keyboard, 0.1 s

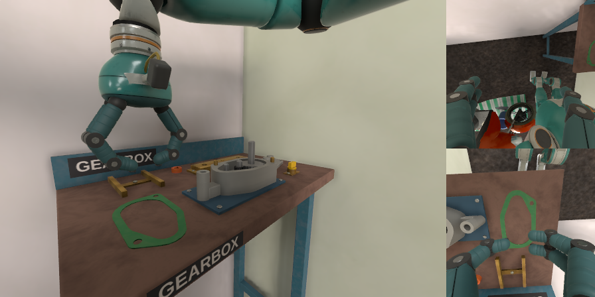R -115 70 249, -2 100 -1, -72 -2 -69, 26, tips 0 -24 130, 12 19 131, -12 19 131. L -425 -197 -54, 0 100 0, 82 0 57, 126, tips 0 75 145, 12 -74 147, -12 -74 147. Base. Head -34 10. Camera 147, 0 17 99, 100 0 0

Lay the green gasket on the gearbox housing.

R> a8 f12 s7 x6 thumb 0 3 -2 index 0 -2 -1 middle 0 -3 -1
